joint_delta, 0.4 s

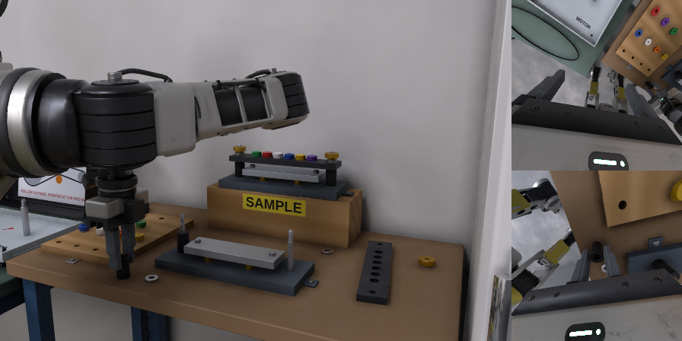R joints 95 40 -109 134 -99 76 25, 286 -118 19, 0 0 -100, 94 -34 0, 25. L joints 121 46 -94 112 -63 98 -113, 367 168 244, 0 0 -100, 0 -100 0, 110. Torso joints 401. Base. Camera -471 -427 347, 97 9 -21, 9 -100 0

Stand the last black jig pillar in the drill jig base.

R514511511507521509491475 L500500500501500500501500 B500500500
